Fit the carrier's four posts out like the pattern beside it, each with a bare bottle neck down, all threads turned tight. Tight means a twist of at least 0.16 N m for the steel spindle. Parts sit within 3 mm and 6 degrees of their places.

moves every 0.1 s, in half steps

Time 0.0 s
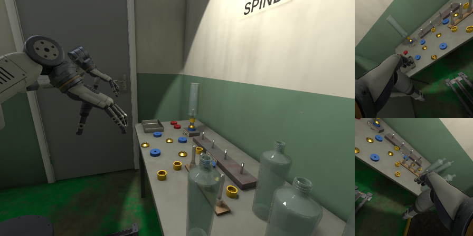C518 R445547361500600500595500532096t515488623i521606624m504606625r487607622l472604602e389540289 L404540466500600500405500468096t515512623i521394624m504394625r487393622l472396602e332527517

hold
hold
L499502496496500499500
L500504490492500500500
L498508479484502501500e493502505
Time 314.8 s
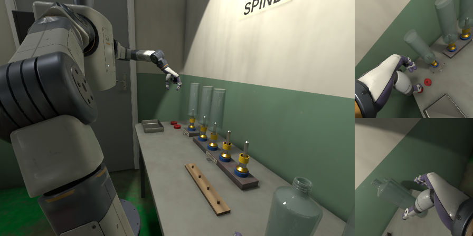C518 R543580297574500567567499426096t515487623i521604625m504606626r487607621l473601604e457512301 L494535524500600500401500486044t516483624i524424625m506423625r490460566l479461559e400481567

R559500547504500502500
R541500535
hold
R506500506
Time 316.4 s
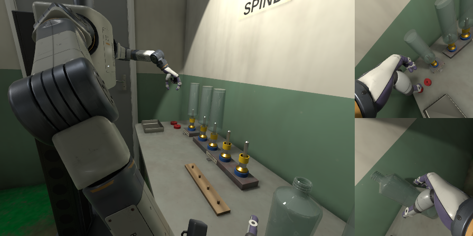C518 R554580308574500568568500426092t515492624i521596627m504601626r487601621l473596606e463514305 L494535524500600500401500486044t516483624i524424625m506423625r490460566l479461559e400481567

R532500527i500504498m500496499r500494500
R520500518t500504500i500504498m500496500r500494500l500498501
R510500508t499503500i500509498m500495500r500494500l500489502
Rt499503499m500495500r500494500
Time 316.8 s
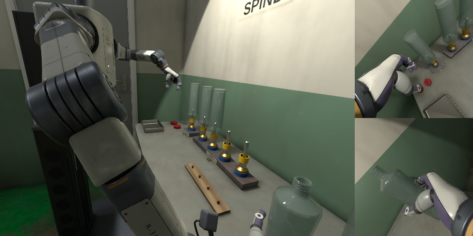C518 R559580311574500567567500426084t516497625i521595627m504597625r487595621l473594607e465515307 L494535524500600500401500486044t516483624i524424625m506423625r490460566l479461559e400481567

Rt500503500m500495500r500494500
Rt500503500m500495500r500494500l499500500
Rt500505500m500495500r500494500
Rt500504500m500495500r500494500l500501500
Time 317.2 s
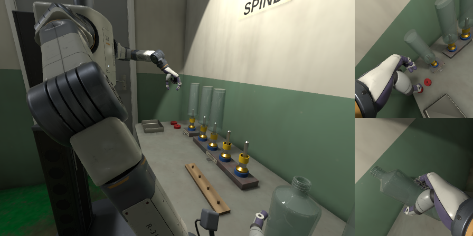C518 R559580312574500567567500426080t515501625i521602626m504590625r487586621l472585609e465516307 L494535524500600500401500486044t516483624i524424625m506423625r490460566l479461559e400481568

Rt500504500m500495500r500495500
Rt500504500m500495500r500500501
Rt500499500m500495500r500501500
Rm500495500
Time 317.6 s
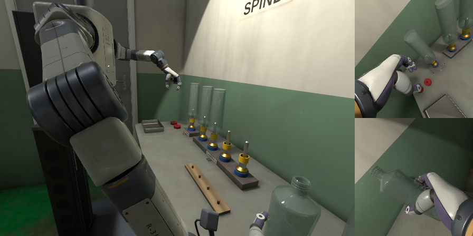C518 R559580312574500567567500426075t515504625i521602625m504585625r487586622l473586609e465516307 L494535524500600500401500486044t516483624i524424625m506423625r490460566l479461559e400481568

Rt500507500i500498500m500498499r500504500l500506500
Rt501524498i500490502m500495499
Rt502539494i500483503m500492498
R500490500t502538493i500485502m500488498r500498500
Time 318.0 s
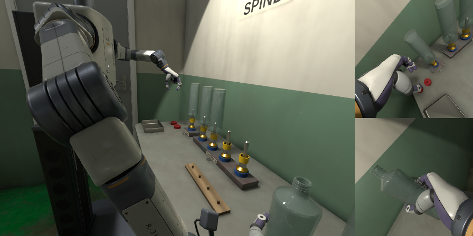C518 R559580312574500567567500426066t515509624i520594627m504586625r487589622l473591608e465516307 L494535524500600500401500486044t516483624i524424625m506423625r490460566l479461559e400481568

R500474500t503537492i500484501m501483497r501495500l500496501
R502456504496500498500i500484501
R502444512492502494500t506537492i500485501r500495500l500496501e492458476
R500446522486502488500t506538492i500486501
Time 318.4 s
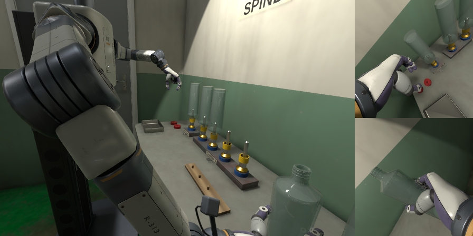C518 R559573313574501567567496426065t514509624i520592628m504585625r488586622l473587609e464510303 L494535524500600500401500486044t516483624i524424625m506423625r490460566l479461559e400481568

R499460528482502486500
R501474532478502484500
R501482534476502482500
R501480544472502477500
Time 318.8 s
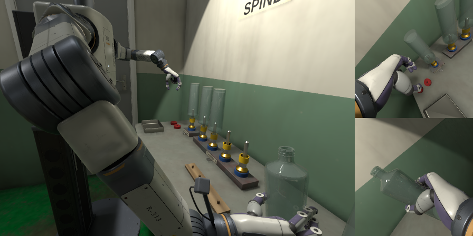C518 R559569319576502566564479426065t514508624i520592628m504585625r487586622l473587610e464509303 L494535524500600500401500486044t516483624i524424625m506423625r490460566l479461559e400481568

R501474554464502473500
R501468568457502467500t505539492i500487501r500498500
R501466578449504463500e522514518
R502464586445504459500e528514524
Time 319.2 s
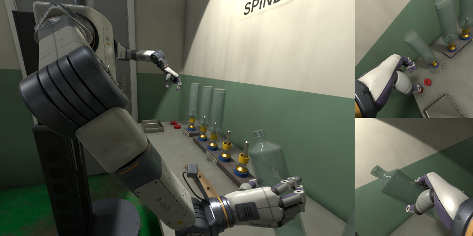C518 R560564331578504563555446436065t516508624i520592628m504584625r487585622l473587610e466511305 L494535524500600500401500486044t516483624i524424625m506423625r490460566l479461559e400481568

R504460592441504457500e530512525
R504458592439504455500e528508525
R502458594437502455500t503539492i500487501r500500499e528504522
R500460592437502455500e526498520
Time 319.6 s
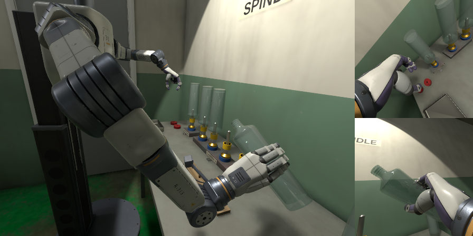C518 R560557346580505560536416459065t517508624i520592628m504584625r487585622l473587610e471513310 L494535524500600500401500486044t516483624i524424625m506423625r490460566l479461559e400481568

R502460592437502457500e526492516
R500462592437504457500e526486514
R502458592437504457500t501540492i500488501m500486498
R502458592435504457500
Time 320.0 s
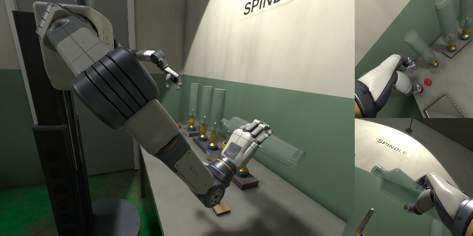C518 R561549366584506555505400502065t517508624i520592628m504584625r487585621l473587610e476510313 L494535524500600500401500486044t516483624i524424625m506423625r490460566l479461559e400481567

R502460592435502459500
R502460590435502459500
R502460590435502461500t499539492i501488501e522458502
R502460590433504459500e522454502
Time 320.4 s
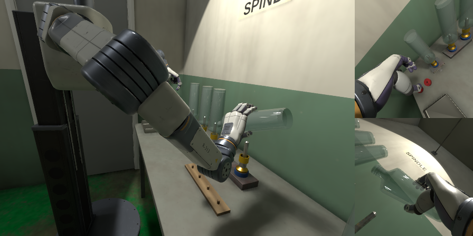C518 R562542383586505551480412543065t517508624i520592628m504584626r487585621l473587610e479505313 L494535524500600500401500486044t516483624i524424625m506423625r490460566l479461559e400481568

R502460592433504461500e518452500
R502462590433504461500e518454502
R500460590433504463500
R500462586435504463500
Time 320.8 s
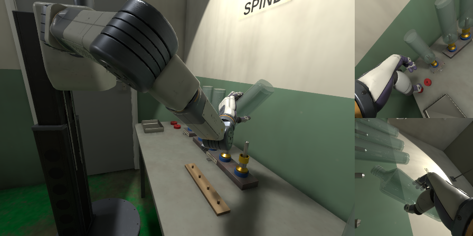C518 R562537397589504546465440572065t517508624i521592628m504584626r487585621l473587610e483496314 L494535524500600500401500486044t516483624i524424625m506423625r490460566l479461559e400481568

R501462582439504465500t498539492m501486497
R503468572447502471500
R501472560456502477500e516470512
R501478550464502481500
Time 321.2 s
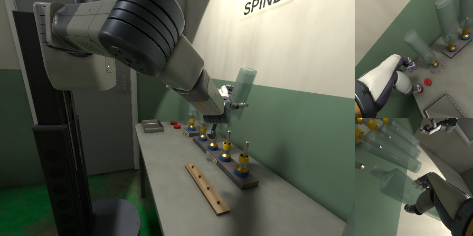C518 R563530412590501543458480589065t516508624i522592628m505584626r487586621l473587610e485490315 L494535524500600500401500486044t516483624i524424625m506423625r490460566l479461559e400481568

R499480542468502483500r500498501
R499486536472502485500
R499494530478502488500
R500510522484502492500t499539492r501497500
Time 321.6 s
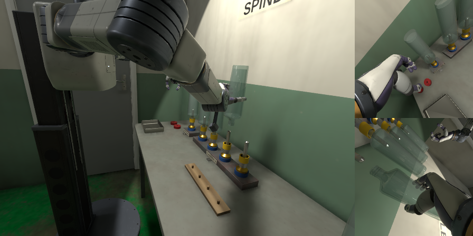C518 R563528419591500542458499591065t516508624i522592628m505584626r487586622l473587610e487488317 L494535524500600500401500486044t516483624i524424625m506423625r490460566l479461559e400481568

R500528514490500496500
R500530506
hold
R498504500500500498500
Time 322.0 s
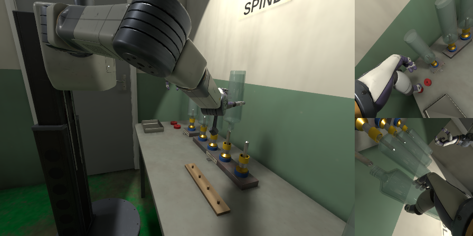C518 R563533420591500542458503591065t516508624i522592628m505584626r488586622l473587610e488491319 L494535524500600500401500486044t516483624i524424625m506423625r490460566l479461559e400481568

hold
R498496500500500500500
hold
hold
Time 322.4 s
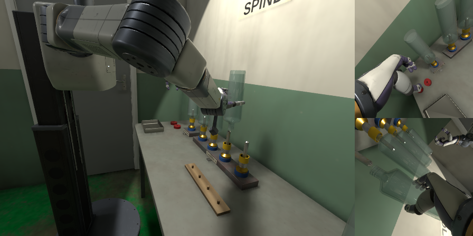C518 R563533420591500542458503591065t516508624i522592628m505584626r488586622l473587610e488491319 L494535524500600500401500486044t516483624i524424625m506423625r490460566l479461559e400481568

R496502500504500502500
R492506500506500502500
R494510500
R496510500e504504506
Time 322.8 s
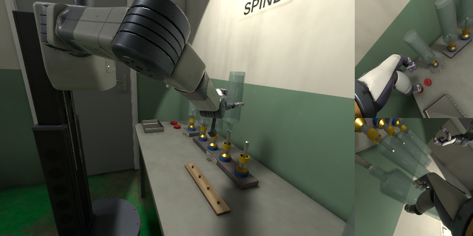C518 R562535420591500542458500591065t516508624i522592628m505584626r488585622l473587610e488492319 L494535524500600500401500486044t516483624i524424625m506423625r490460566l479461559e400481568

R498512502e506504508
R498516502e506504508
R498528500e506514510
R500538498t500539492i498489501e506520512
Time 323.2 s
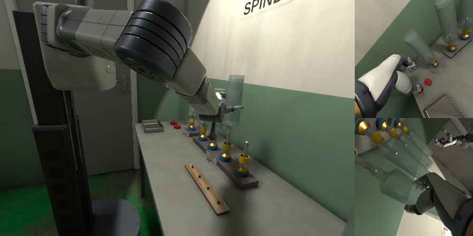C518 R562539420591500542458500591065t516508624i522592628m505584626r488586622l473587610e489493320 L494535524500600500401500486044t516483624i524424625m506423625r490460566l479461559e400481568

R500546500e506524514
R498548500e506526516
R498546502e506524516
R498546500e506524516
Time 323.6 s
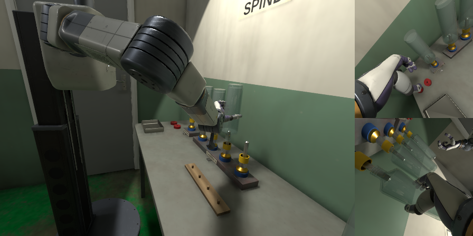C518 R562548420591500542458500591065t516508624i521592628m505584626r488585622l473587610e490498323 L494535524500600500401500486044t516483624i524424625m506423625r490460566l479461559e400481568

R498546500e506522516
R498546500e506524518
R500534500
R498520500
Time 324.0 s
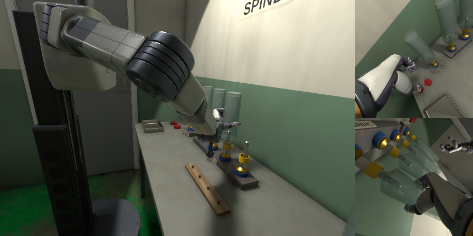C518 R562556420591500542458500591065t516508624i521592628m505584626r488585622l473587610e491502326 L494535524500600500401500486044t516483624i524424625m506423625r490460566l479461559e400481568

hold
hold
hold
hold
R500502500500500500500t500530496i500494501m500489498r500498500
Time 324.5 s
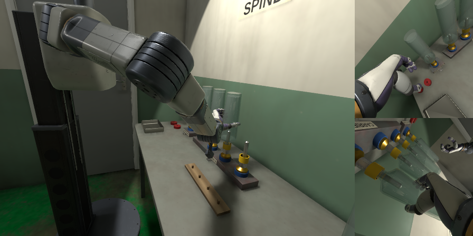C518 R562556420591500542458500591065t515508624i520592628m504584626r488585622l473587610e491503326 L494535524500600500401500486044t516483624i524424625m506423625r490460566l479461559e400481568

Rt500510500i500497501m500496500r500499500
R498500498t500499500i500501500m500501500r500501500l500501500
R496500498t500496500i500502500m500502500r500503500
R496500498t500495500m500504500r500505500l500503499
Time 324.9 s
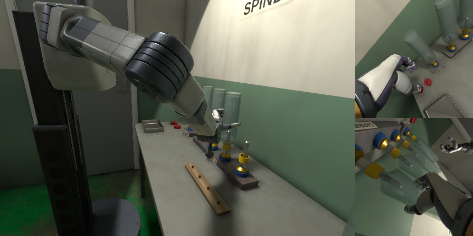C518 R562556420591499542458500591070t515505624i521594628m504587626r488588622l473588609e491503326 L494535524500600500401500486044t516483624i524424625m506423625r490460566l479461559e400481568

R492500498t500480498i500507498m500519499r500519500l499515494
R480500490t500478497i500511497m500520499r500515500
R460500481t500486498i501512497m500515499l500512494
R437500471t500497500r500505499l500505497
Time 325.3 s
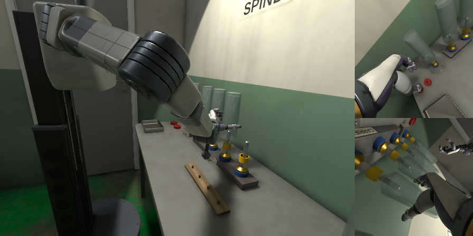C518 R557557418591500542458500591096t515485622i521603625m504606625r488604622l472602603e489503323 L494535524500600500401500486044t516483624i524424625m506423625r490460566l479461559e400481568

R415498460e455492441
R395494444502502502500i500502499l500501500e439486427
R385486432504504504500e423482419
R385476418506508508500e406472410
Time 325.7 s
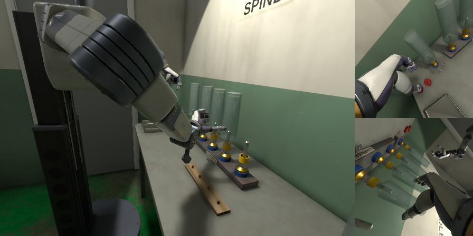C518 R537555407592501540460498592096t515487623i521602625m504607625r488607621l472604602e478501310 L494535524500600500401500487044t516483624i524424625m506423625r490460566l479461559e400481567

R398462408506510510500e400456414
R420452407508512514500l500501500e395448422
R442448411510514516500
R465452425510514514500
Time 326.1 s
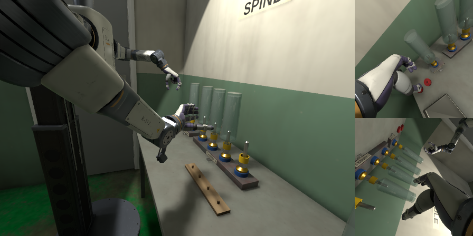C518 R523547389594508532468490594096t515487623i521601626m504607625r488607621l472603603e459493295 L494535524500600500401500486044t516483624i524424625m506423625r490460566l479461559e400481568

R479458438508512512500
R489460446508510512500
R491456444508512512500
R489448436508514516500
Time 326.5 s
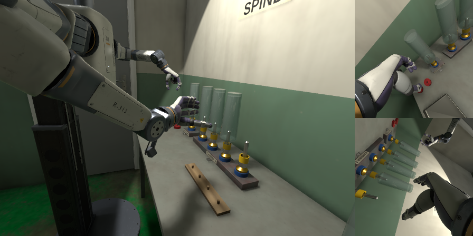C518 R521539378596514526477483596096t515487623i521601626m504607625r488607621l473603603e444487289 L494535524500600500401500486044t516483624i524424625m506423625r490460566l479461559e400481567

R487438426510518518500
R488426412514522524500
R486416404517528530500
R488408404519532534500
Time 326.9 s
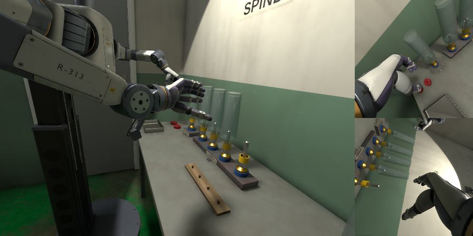C518 R518526361595529513495472596096t515487623i521601626m504607625r488607621l473603603e421480286 L494535524500600500401500486044t516483624i524424625m506423625r490460566l479461559e400481567

R490404408521534536500
R494402416523538540500
R499402426525540542500
R505404442527542546500
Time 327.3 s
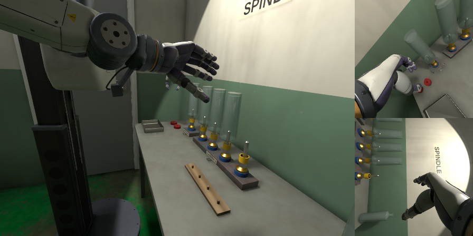C518 R517508345585552497527462588096t515487623i521601626m504607625r488607621l473603603e402469289 L494535524500600500401500486044t516483624i524424625m506423625r490460566l479461559e400481567

R511408460527542546500e482454514
R516414482527544548500e508496496
R520420498527546548500
R526428516527546548500
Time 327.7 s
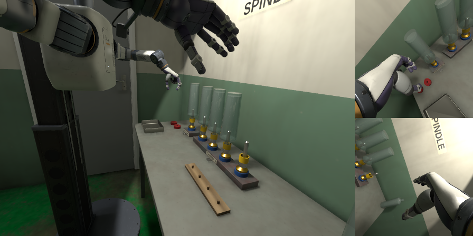C518 R519494342561578487562462569096t515487623i521601626m504607625r488607621l473603603e403465290 L494535524500600500401500486044t516483624i524424625m506423625r490460566l479461559e400481568

R529438533525546546500
R531452547523542542500
R531462553521538538500
R525472548517530532500
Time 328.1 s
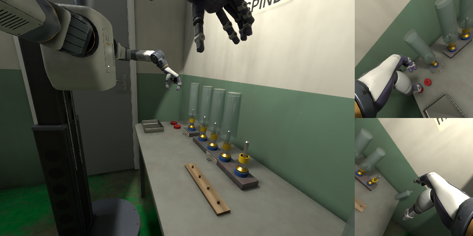C518 R523485351535593488586474544096t515487623i521601626m504607625r488607621l473603603e432476287 L494535524500600500401500486044t516483624i524424625m506423625r490460566l479461559e400481567

R521480544514524526500
R519490542512520524500
R519498544512520522500
R521518550512522524500
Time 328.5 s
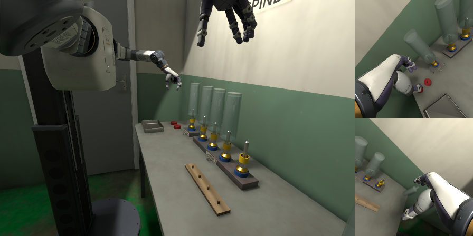C518 R526484359518598493594485530096t515487623i521601626m504607625r488607621l473603603e458485294 L494535524500600500401500486044t516483624i524424625m506423625r490460566l479461559e400481567

R525544554512524526500
R523582552512522524500
R519610540510518520500e518532514
R510624526508512514500e490532500
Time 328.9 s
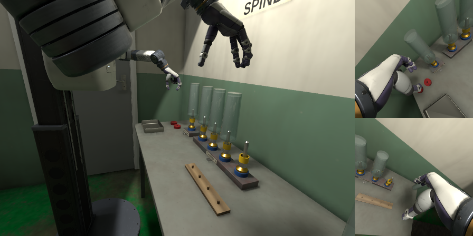C518 R530500369502600498599498516096t515487623i521601626m504607625r488607621l473603603e469490301 L494535524500600500401500487044t516483624i524424625m506423625r490460566l479461559e400481567

R504614512e474528488
R500594506502504502500
R500572502
R500540502
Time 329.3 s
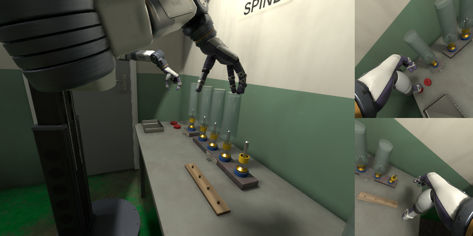C518 R530516370500600500599500514096t515487623i521601626m504607625r488607621l473603603e465495299 L494535524500600500401500486044t516483624i524424625m506423625r490460566l479461559e400481567

hold
hold
R500498500
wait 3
R502498500
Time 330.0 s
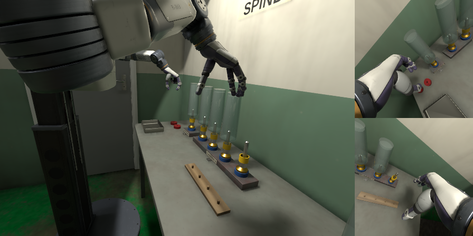C518 R530517370500600500599500514096t515487623i521601626m504607625r488607621l473603603e464495299 L494535524500600500401500486044t516483624i524424625m506423625r490460566l479461559e400481567

hold
hold
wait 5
R500502500
R500508500 L500506500
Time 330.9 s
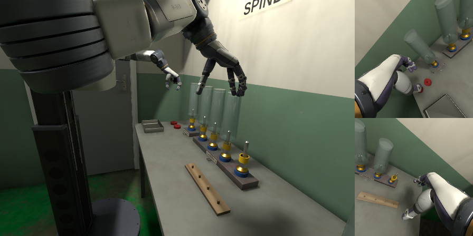C518 R530517370500600500599500514096t515487623i521601626m504607625r488607621l473603603e465495299 L494535524500600500401500486044t516483624i524424625m506423625r490460566l479461559e400481567

R500518500e500516500 L500518500e500514500
R500530500e500530500 L500530500e500530500
R500540500e502544500 L500540500e500544500
R500550500e500548500 L500550500e500548500
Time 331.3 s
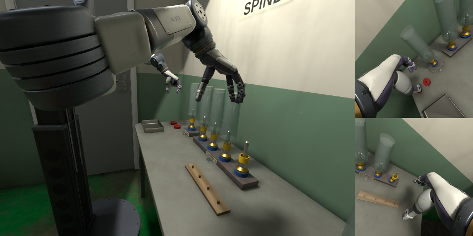C518 R530522370500600500599500514096t515487623i521601626m504607625r488607621l473603603e464500299 L494540524500600500401500486044t516483624i524424625m506423625r490460566l479461559e400486567

R500558500e498552498 L500560500e502548500
R500556500e498550500 L500556500e502548500
R500552500e498548500 L500552500e502548500
R500550500e500548500 L500550500e500548500
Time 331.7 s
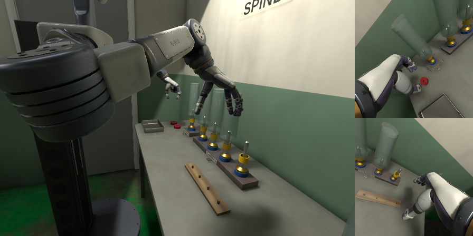C518 R530532370500600500599500514096t515487623i521601626m504607625r488607621l473603603e464509299 L494550524500600500401500486044t516483624i524424625m506423625r490460566l479461559e400495568

R500548500e500548500 L500548500e500548500
R500546500e500546500 L500546500e500548500
R500544500e502546500 L500544500e500548500
R500548500e500548500 L500548500e500548500
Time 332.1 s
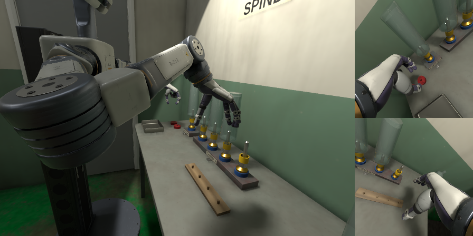C518 R530542370500600499599500514096t515487623i521601626m504607625r488607621l473603603e464518299 L494560524500600500401500486044t516483624i524424625m506423625r490460566l479461559e400504568

R500546500e500548500 L500546500e500546500
R500548500e500548500 L500548500e500546500
R500546500e500546500 L500546500e500548500
R500546502e502548500 L500546500e500548500
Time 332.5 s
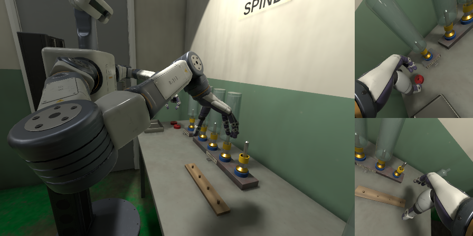C518 R530550370500600500599500514096t515487623i521601626m504607625r488607621l473603603e464527299 L494568524500600500401500486044t516483624i524424625m506423625r490460566l479461559e400513568

R500546500e500546500 L500546500e500548500
R500550500e500548500 L500550500e500548500
R500548500e500548500 L500548500e500548500
R500546500e500548500 L500546500e500548500
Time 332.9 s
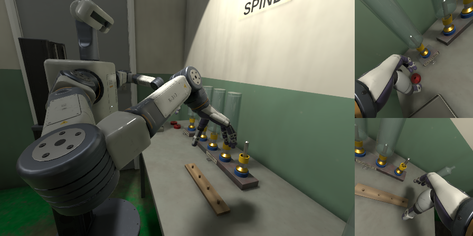C518 R530560370500600500599500514096t515487623i521601626m504607625r488607621l473603603e464536299 L494578524500600500401500486044t516483624i524424625m506423625r490460566l479461559e400522568

R500546500e500548500 L500546500e500548500
R500548500e500548500 L500548500e500548500
R500546500e500548500 L500546500e500548500
R500538500e502546502 L500538500e500546500
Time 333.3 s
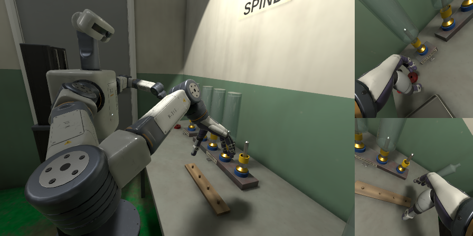C518 R530569370500600500599500514096t515487623i521601626m504607625r488607621l473603603e464545299 L494587524500600500401500486044t516483624i524424625m506423625r490460566l479461559e400531568

R500530500e504540502 L500530500e498540500
R500516500e504524502 L500516500e500526500
L500506500
hold
